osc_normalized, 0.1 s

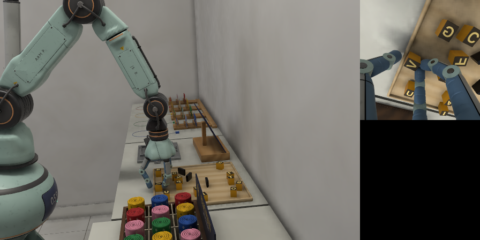R 412 -21 829, 1 1 -100, 100 -8 1, 23, tips 0 -42 147, 8 4 147, -7 4 147. Base. Camera 404 -1138 1326, 6 96 -25, 99 -8 -6

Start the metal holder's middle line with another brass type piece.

[0.000, 0.000, 0.000, 0.000, 0.000, 0.000, 0.72, 0.000, 0.048, 0.000, 0.000, 0.000, 0.000, 0.000, 0.000, 0.000, 0.000, 0.000, 0.000]
